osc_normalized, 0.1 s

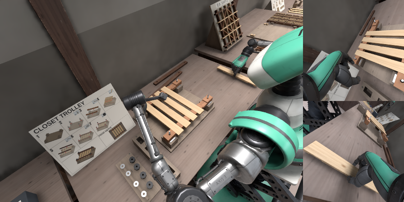R 373 -447 31, 0 0 -100, 11 99 0, 22, tips 15 21 124, 15 72 125, 6 44 64, -10 41 57, -21 40 52. L 507 347 217, 0 0 -100, -82 57 0, 30, tips 15 -16 124, 15 -78 125, 6 -44 74, -10 -40 66, -21 -39 60. Base. Camera 127 580 758, 54 -41 -73, -69 -72 -10

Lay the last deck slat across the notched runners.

[0.029, 0.111, 0.051, 0.000, 0.000, 0.000, 0.85, 0.000, 0.000, 0.000, 0.000, 0.000, 0.000, 0.000, 0.000, 0.000, 0.000, 0.000, 0.000, 0.000, 0.000, 0.000, 0.000, 0.000, 0.000, 0.000, 0.000, 0.000, 0.37, 0.000, 0.000, 0.000, 0.000, 0.000, 0.000, 0.000, 0.000, 0.000, 0.000, 0.000, 0.000, 0.000, 0.000, 0.000, 0.000, 0.000, 0.000]
